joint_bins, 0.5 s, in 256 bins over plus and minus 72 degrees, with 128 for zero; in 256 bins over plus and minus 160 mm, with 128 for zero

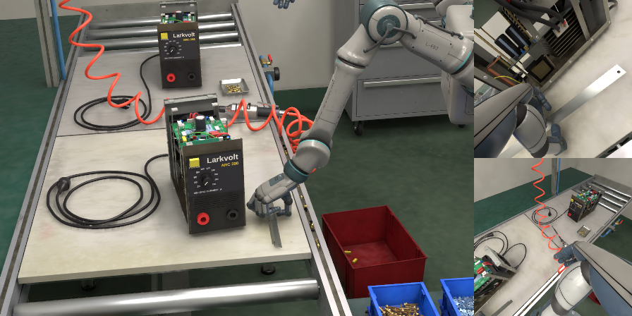R joints 146 33 66 87 86 101 -100, 546 -72 1252, 12 58 -81, 59 -69 -41, 93, tips 15 -10 122, 21 103 119, 4 105 123, -13 105 119, -28 101 98. L joints 127 11 -9 104 -12 17 2, 568 312 796, 0 0 -100, -98 -20 0, 12, tips 17 -26 104, 17 -71 104, 6 -36 87, -8 -32 78, -18 -32 71. Torso joints 786. Camera 387 2004 1802, 14 -89 -44, -99 -13 -4

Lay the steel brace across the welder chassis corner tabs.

128 128 128 128 128 128 128 255 128 128 128 128 128 128 128 128 128 128 128 128 128 128 128 128 128 128 128 128 128 128 14 128 126 128 128 131 128 128 128 128 128 128 128 128 128 128 128
